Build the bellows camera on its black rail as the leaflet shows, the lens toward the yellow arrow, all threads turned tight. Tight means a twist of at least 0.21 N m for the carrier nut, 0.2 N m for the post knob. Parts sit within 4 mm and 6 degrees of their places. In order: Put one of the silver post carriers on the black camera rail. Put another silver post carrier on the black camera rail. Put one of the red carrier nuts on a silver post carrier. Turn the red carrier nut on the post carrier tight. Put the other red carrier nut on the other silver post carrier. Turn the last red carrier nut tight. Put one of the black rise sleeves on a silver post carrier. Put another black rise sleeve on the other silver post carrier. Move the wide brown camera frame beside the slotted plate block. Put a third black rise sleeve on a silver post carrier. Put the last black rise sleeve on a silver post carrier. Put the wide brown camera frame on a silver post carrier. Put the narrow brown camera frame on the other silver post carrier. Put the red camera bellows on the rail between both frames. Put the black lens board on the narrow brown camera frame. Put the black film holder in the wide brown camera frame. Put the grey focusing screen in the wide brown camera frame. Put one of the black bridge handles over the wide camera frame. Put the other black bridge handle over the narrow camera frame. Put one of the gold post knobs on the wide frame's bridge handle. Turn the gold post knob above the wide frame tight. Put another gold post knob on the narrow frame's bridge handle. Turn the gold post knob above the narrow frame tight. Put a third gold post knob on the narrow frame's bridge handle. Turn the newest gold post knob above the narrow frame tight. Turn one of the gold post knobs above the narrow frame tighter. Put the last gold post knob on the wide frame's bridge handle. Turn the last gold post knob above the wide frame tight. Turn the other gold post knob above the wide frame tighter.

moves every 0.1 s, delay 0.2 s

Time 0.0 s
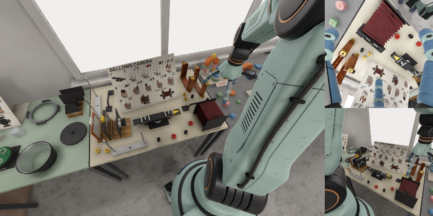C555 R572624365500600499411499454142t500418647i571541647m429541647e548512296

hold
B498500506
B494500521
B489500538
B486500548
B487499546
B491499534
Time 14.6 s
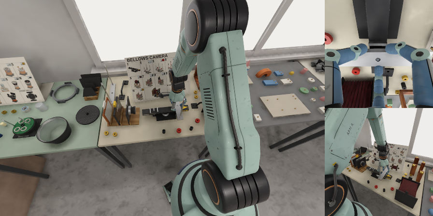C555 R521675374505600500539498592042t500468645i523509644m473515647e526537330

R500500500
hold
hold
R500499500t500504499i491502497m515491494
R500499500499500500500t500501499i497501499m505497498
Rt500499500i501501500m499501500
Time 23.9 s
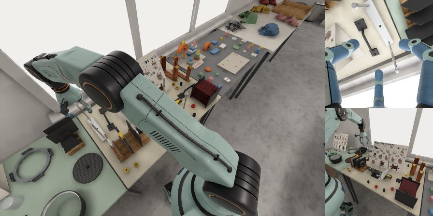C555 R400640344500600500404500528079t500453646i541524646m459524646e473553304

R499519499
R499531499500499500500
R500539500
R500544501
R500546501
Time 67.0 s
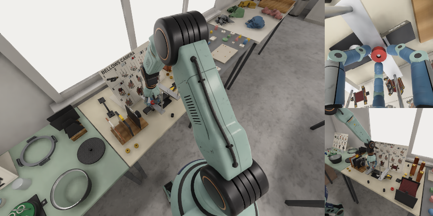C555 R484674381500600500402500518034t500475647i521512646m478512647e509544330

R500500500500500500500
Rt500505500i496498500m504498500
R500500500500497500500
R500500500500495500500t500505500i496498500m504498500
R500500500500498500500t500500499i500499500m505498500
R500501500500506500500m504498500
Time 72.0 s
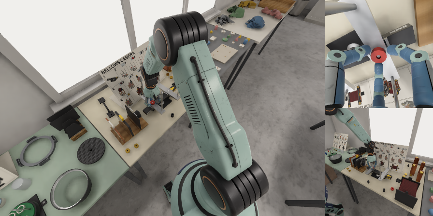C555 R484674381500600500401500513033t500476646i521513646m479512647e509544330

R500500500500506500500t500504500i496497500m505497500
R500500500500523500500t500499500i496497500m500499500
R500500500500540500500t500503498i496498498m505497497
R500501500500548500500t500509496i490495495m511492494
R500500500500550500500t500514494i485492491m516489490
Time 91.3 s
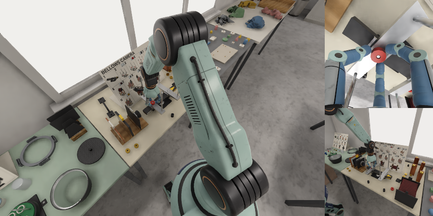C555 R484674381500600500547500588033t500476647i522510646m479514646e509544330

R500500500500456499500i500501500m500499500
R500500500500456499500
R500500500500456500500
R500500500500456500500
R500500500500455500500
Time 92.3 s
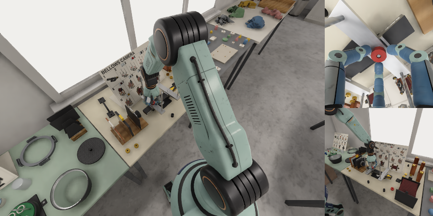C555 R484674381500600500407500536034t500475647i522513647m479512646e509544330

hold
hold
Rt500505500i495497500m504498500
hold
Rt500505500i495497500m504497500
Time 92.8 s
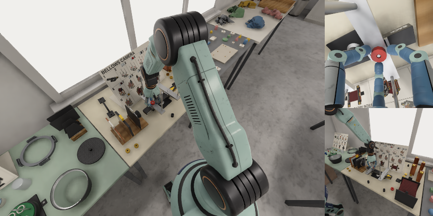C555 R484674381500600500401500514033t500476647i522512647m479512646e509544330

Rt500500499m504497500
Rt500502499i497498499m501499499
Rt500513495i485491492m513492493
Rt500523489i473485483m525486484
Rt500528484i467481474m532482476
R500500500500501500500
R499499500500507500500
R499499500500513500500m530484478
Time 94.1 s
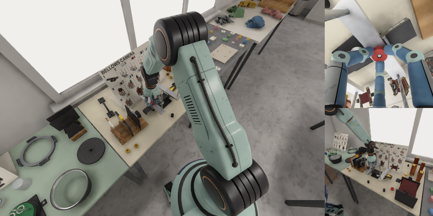C555 R484675381500600500406500534022t500481646i519507647m487511645e509545330

R499500500500498500500m524479479
R499500500
Ri462487474m524478479
hold
hold
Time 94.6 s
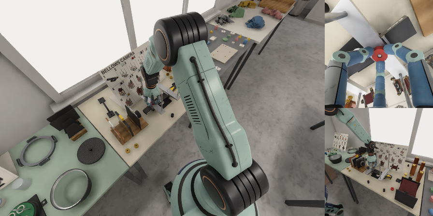C555 R484675381500600499407501538022t500481646i520507647m487511645e509545330

R499499499501507500500
R499499498501514501500
R498499498500516501500
R498499499500517500500t501526485i461488474m525478479
R499499501501517500500t501526485i464490475m527477477
R500499501500516500500
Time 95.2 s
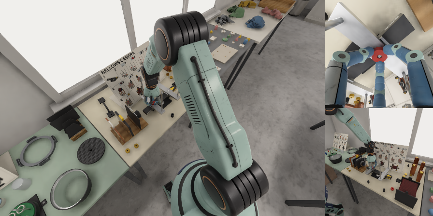C555 R484675380500600500414500551021t500482646i518506646m485511646e509544330

R500499501500516501500t501526485i464493476m526474477
R500499501500517501500t501525485i463494475
R500499501500517500500t501525485i462496475m524471477
R500498502500517500500
R500498502500517501500t501524486i461498476m522468477
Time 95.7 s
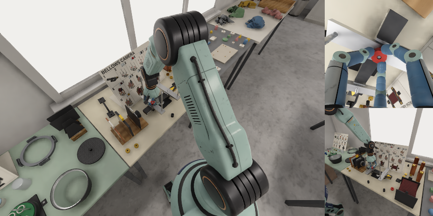C555 R484675380500600500433500574021t500482646i518503645m487515645e509544330

R500499502500516501500t501524486
R500499502500510500500t501525486i460500475m522466476
R500500500500496500500t501525486m521466476
Rt502525486i460501476m521465476
Rt502524486i460501475
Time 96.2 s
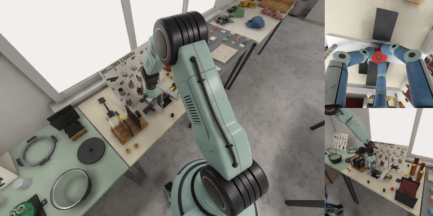C555 R484675380500600500453500588021t500482645i517503645m487515645e509544330

Rt502524486i460501475m522465475
Rt502524486i460502475m522464475
R501500501500501500500t501516492i471497484m521476483
R501499502500498500500t500504499i493500498m505494498
R501499503500495500500t500498500i501501500m499501500
R501499503500494500500t500497500i502502500m497502500
R501499502500494500500t500494500i505506500m494503500
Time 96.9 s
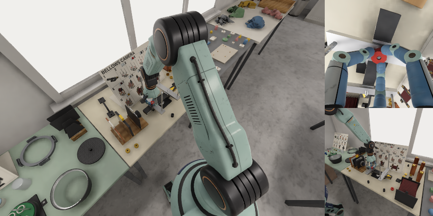C555 R484675380500600500446500584022t500482646i517503646m485514646e509544330

R501500501500494500500t500494500i505507500m494501500
R501500500500495500500t500495500i504508500m496499500
R500500500500497500500i501505500m497498500
Rm498498500
hold
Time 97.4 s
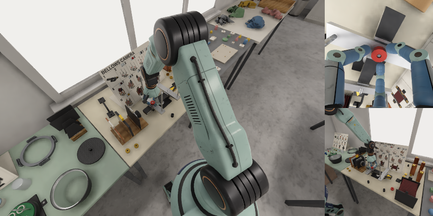C555 R484674381500600500437500578037t500474646i524511646m478516646e509544330

hold
R500488499500499500500t500498500i501501500m498500500
R500474499500498500500
R500459500
R501449500
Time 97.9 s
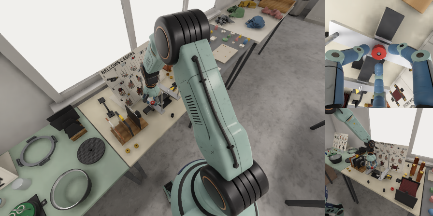C555 R484671380500600500436500576040t500472646i524514646m476514646e510543329

R503443501499499500500
R506443503
R514452508500497500500
R523464514500495500500
R535471521499493500500
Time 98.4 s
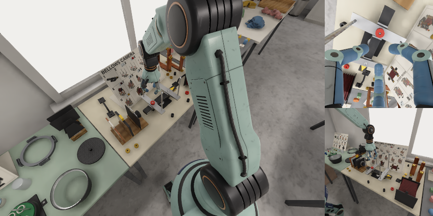C555 R486642382500600500434500575042t500471646i525514646m475514646e516529318

R546475526499491499500
R550477529500490499500
R549479529501490500500
R544488526500491500500
R541499523500491499500
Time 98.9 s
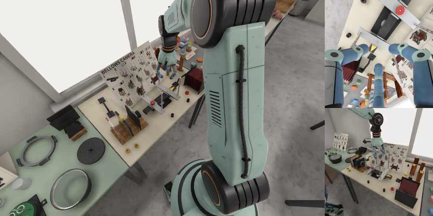C555 R508627395499600500423500564042t500471646i525514646m475514646e527526317

R540516523500491499500
R539531523501492499500
R536542522501493499500
R532548520501494499500
R525554515501495499500
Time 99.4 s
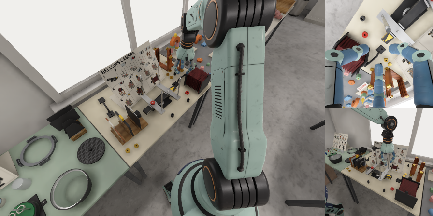C555 R531634407499600499413500550042t500471646i525514646m475514646e535532327

R519558511501496500500
R515560510501497500500
R514558509501497500500
R511553507
R506545505501499499500
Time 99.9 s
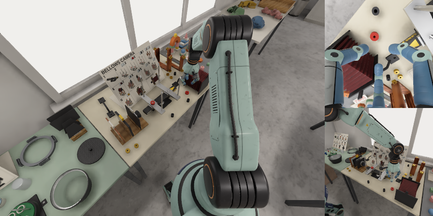C555 R543665414499600499409500542042t500471646i525514646m475514646e541550342

R502533502
R500522500
R500511500
hold
R500500500
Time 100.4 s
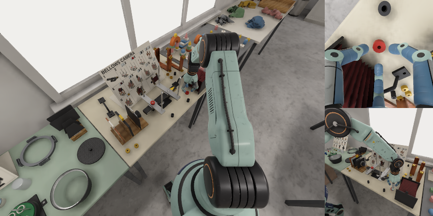C555 R546684416500600499409500541042t500471646i525514646m475514646e543564349

hold
hold
R500502500
R499504500
R499505500
R500505500
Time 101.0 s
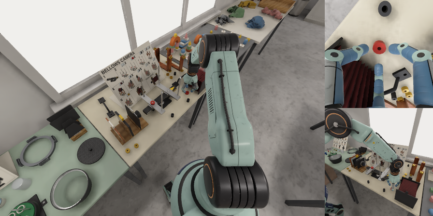C555 R546685416500600500409500541042t500471646i525514646m475514646e543564349

R500505500
R500505500
R499505500
R499505500
R500505500
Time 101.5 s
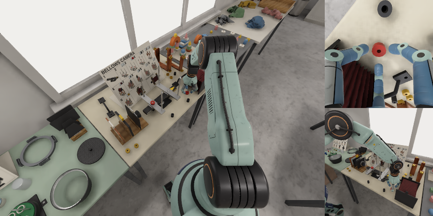C555 R546688416500600500409500541042t500471646i525514646m475514646e542567350

R500504500
R500505500
R500505500
R500505500
R500505500
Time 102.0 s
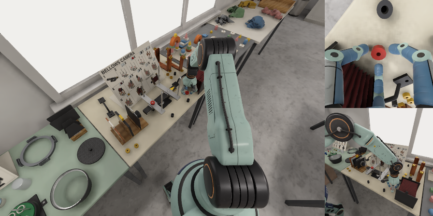C555 R546690416500600500409500541042t500471646i525514646m475514646e542569351

R500505500
R500505500
hold
R500500500
Rt500500501i500501501m500501501
hold
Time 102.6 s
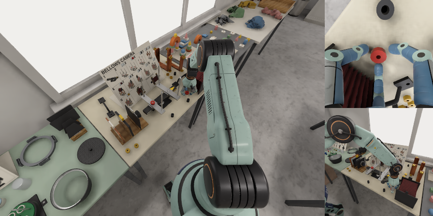C555 R546692416500600500409500541042t500471646i525514646m475514646e543570352

hold
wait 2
Rt500506500i496498500m505497500
hold
Rt500506500i495497500m505497500
Rt500506500i495497500m505497500
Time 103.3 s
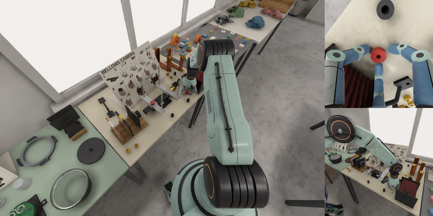C555 R546692416500600500409500541035t500476647i523513647m478513647e542570351

Rt500506500i495497500m505497500
Rt500506500i495497500m505497500
Rt500503499i498499499m503498499
Rt500505497i494496496m507496496
Rt500509495i489494494m511494494
Rt500510495i488493494m512493493
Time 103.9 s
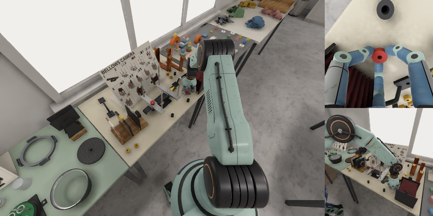C555 R546692416500600500409500541026t500480648i519511647m482510648e542570351

Rt500509496i489494495m511494494
hold
R500500500m511493495
hold
hold
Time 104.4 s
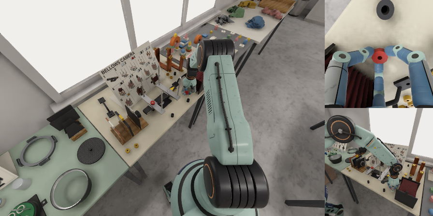C555 R546692416500600500409500541024t500481646i518510646m483510646e542570351

R499488500500499501500
R498474499
R494458498500499500500
R488449496500497500500
R477445495500495500500
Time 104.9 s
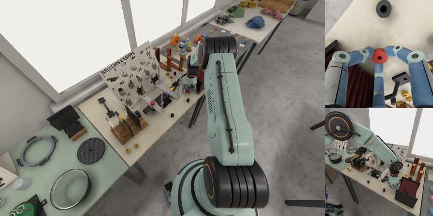C555 R545686416499600500408499540024t500481646i518510646m483510646e542566350

R468448492499493500500
R461451491499491500500
R458458491500491500500
R459475491500491500500
R463492491499492500500
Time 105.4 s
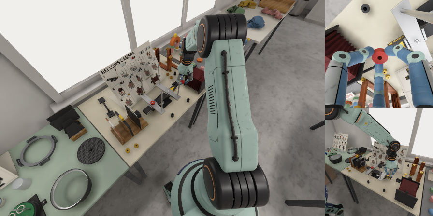C555 R531658413499600500405499530024t500481646i518510646m483510646e536547339

R469506493499493500500
R476515495500495500500
R484525497500496500500
R489531498i488495495
R494528499500499501500
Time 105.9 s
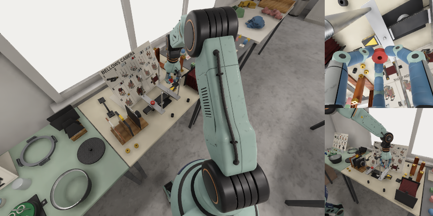C555 R513655408500600500401500517024t500481646i518510646m483510646e527544336

R497521500
R499511500
hold
hold
hold
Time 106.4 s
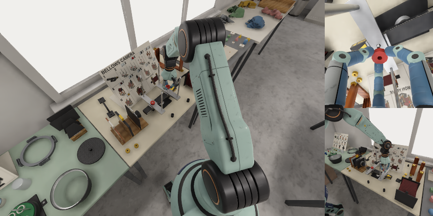C555 R509667408499600500401499514024t500482646i517511646m482510647e524551340

R501501500
R501503500
R501504500
R501505500
R501505500
R501505500
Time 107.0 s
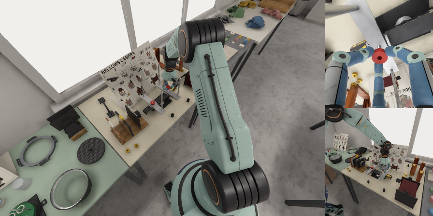C555 R510669408499600500401499514024t500482646i517511646m482510647e524551341

R501504500
R500505500i489494495m512494494
R500506499
R500506500
R500505500
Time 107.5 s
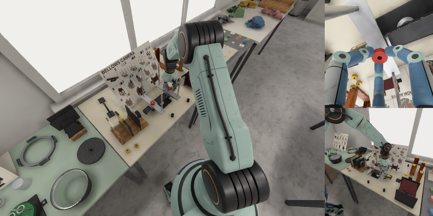C555 R510672408499600500401499514024t500482646i518510646m482510646e524553341

R500505500
R500504500
hold
hold
R500500500500520500500t500510496i487493494m514493494
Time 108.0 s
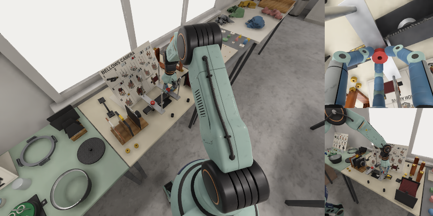C555 R510674408499600500401499514024t500482646i518510646m483510646e524554342

R499500500500541500500t500512495i484491492m517491492
R499500501500549500500i483492491m517490491
R499500501499549501500
R499499501500550501500i482494491m515490491
R500499501500550500500
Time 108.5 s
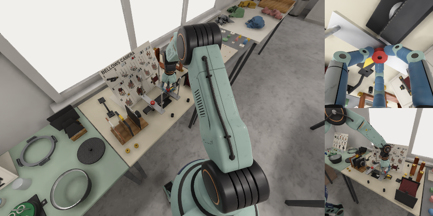C555 R510674408500600500432500573023t500482646i518508646m484511646e524555342

R499499501500550500500
R499499502500549501500
R499499502500549501500
R500499502500550501500
R500499502501550500500t500513494i482495492m515490492
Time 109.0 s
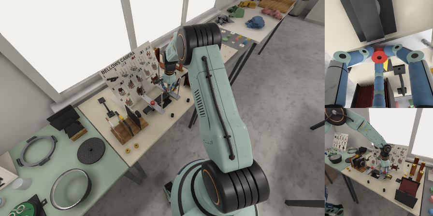C555 R510674408500600499509501600023t500481647i518508646m483510646e524555342

R500499502501546500500
R500499502500528500500
R500499502500510500500
hold
hold
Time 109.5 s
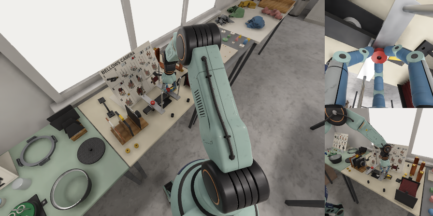C555 R509674408500600499573500569023t500481647i517509646m482509647e524555342

R500500500500500500500
hold
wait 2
R501499501501503501500t500511495i486495493m514492492
Rt500505498i494498497m506496497
R501499501500484500500t500499500i501500500m499500500
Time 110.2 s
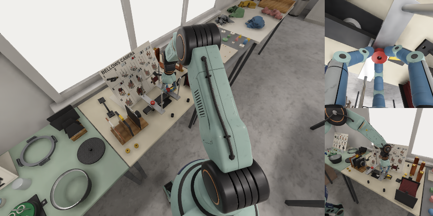C555 R509674408500600500575500566023t500481647i517509646m482510647e524555342

R500499501500462499500t500497500i502501500m498501500
R500500501501451500500t500496500i504502500m497503500
R500500501501449500500
R500500500500449499500i501501500
R500500500500449499500t500499500i501501500
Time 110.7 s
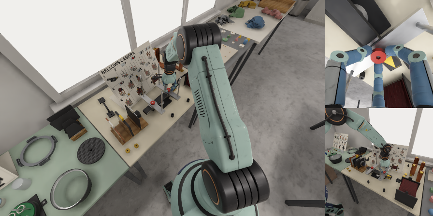C555 R509674408499600500519500598032t500476647i521511646m479512647e524555342

R500500500500449500500
R500500500500449500500
R500500500500449500500
R500500500500450499500
R500500500501449499500
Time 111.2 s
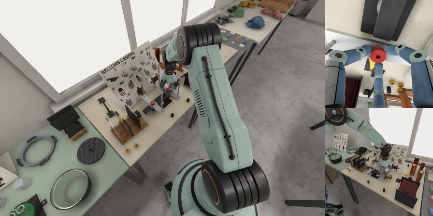C555 R509674408499600500430500571034t500476647i521512646m478512647e524555342

R500500500501453500500
R500500500500470500500
hold
hold
hold
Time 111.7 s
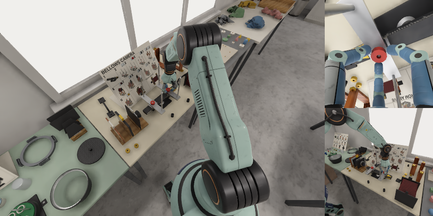C555 R509674408499600500401499514034t500476647i521512646m478512647e524555342

R500500500500497500500t500506500i496498501m505498500
R500500500500495500500
R500500500500498500500t500506500i496498500m505498500
R500500500500506500500t500500499i499499499m505497500
R500500500500524500500m505497500
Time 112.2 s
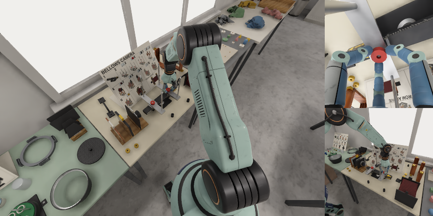C555 R510674408500600500401500510027t500479648i519511647m482510647e524555342

R500500500500541500500t500508497i492495497m506496497
R500500500500548500500t500513496i487493495m510493494
R500500500500549501500t500517493i483490491m514488490
R500500500500550501500m515488490
R500500500499550501500m514488490
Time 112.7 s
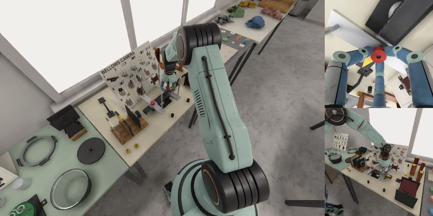C555 R510674408500600500425500566023t500480647i517510646m485511647e523555342

R499499500499550501500
R499499500500550500500
R499499500500549500500
R499499500500549500500
R499499500500549500500i486489492m515487490
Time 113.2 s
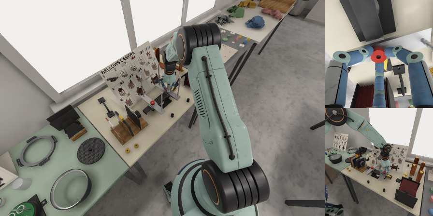C555 R510674408500600500509500600023t500480647i516510646m484511646e524555342

R499499500500546500500
R499499500501529501500
R499499500501510500500
R499499501500502500500i487488492m514486491
hold
